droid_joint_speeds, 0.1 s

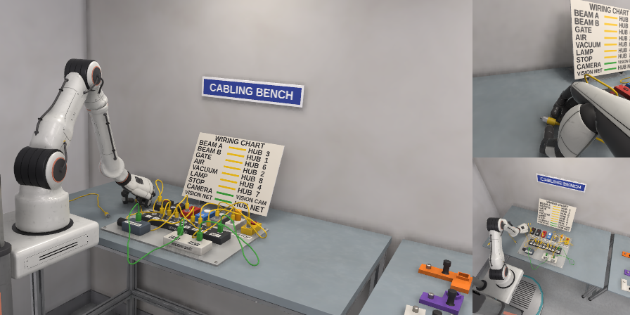R joints -18 37 119 42 -30 34, 680 184 -2, 30 42 -86, 81 -59 0, 11, tips 25 43 154, 25 90 156, 9 62 105, -14 57 94, -30 56 85. Torso joints 573. Base. Camera -796 -1127 671, 85 48 -22, 50 -87 6

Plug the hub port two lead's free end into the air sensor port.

[0.00, 0.00, 0.00, 0.00, 0.00, 0.00, 0.96, 0.000, 0.020, 0.000, 0.000, -0.015, 0.000, 0.000, 0.000, 0.000, 0.000, 0.000, 0.000, 0.000, 0.000, 0.000, 0.000, 0.000, 0.000, 0.00]
